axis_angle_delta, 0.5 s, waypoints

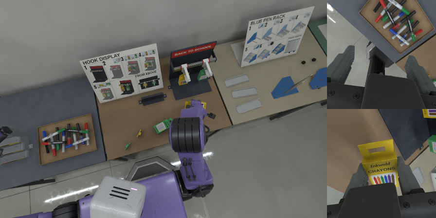R 416 -386 957, 42 -24 -88, 81 -33 48, 52. L 403 439 1180, 0 0 -100, 57 -82 0, 94. Base. Camera 154 -134 1919, 29 -8 -95, -27 -96 0

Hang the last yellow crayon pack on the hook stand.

right position: 4.2 0.2 2.8; rotation: 0.59 -0.64 -0.49 50.9; gripper: 4.3
left position: 0.0 0.0 0.0
base: 0.0 0.0 0.0
